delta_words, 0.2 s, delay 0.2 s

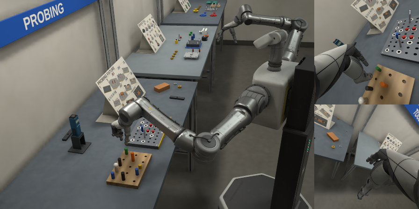R 446 702 2124, 0 100 0, -82 0 58, 104, tips 9 -10 133, 25 112 135, 7 113 135, -11 113 131. L -207 875 1244, 0 100 1, 63 1 -78, 15, tips 15 -29 134, 17 -72 136, 7 -47 80, -11 -44 71. Base. Camera 1000, -3 48 87, 100 5 0

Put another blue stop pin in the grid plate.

R right 0 tipaway 0 L left 31 down 16 near 98 tipnear 1 open 1t501500500i500500500m500500500r500500499 B500500500
